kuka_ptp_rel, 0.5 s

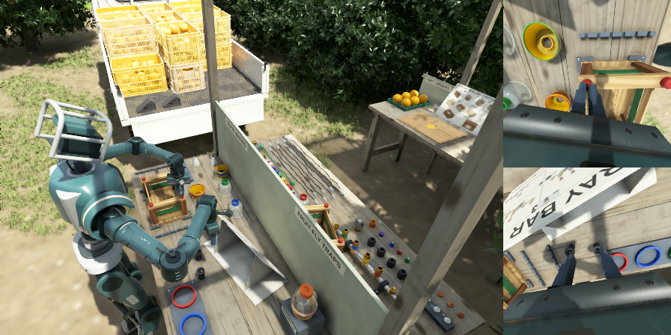R joints 76 74 -79 118 -95 90 56, 381 -331 214, 0 -1 -100, -21 -98 1, 44. L joints 70 24 -78 101 -107 97 138, 422 56 173, -1 0 -100, -90 45 1, 7. Torso joints 494. Base. Camera -16 -1172 1297, 47 64 -61, 81 -59 0

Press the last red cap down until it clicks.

R: PTP_REL {A1 -0.01, A2 -0.22, A3 -0.03, A4 -0.32, A5 0.00, A6 0.04, A7 -0.10}
L: PTP_REL {A1 -1.17, A2 -0.09, A3 -0.87, A4 -0.98, A5 -1.29, A6 -1.38, A7 -0.70}
L: GRIP(8.3)
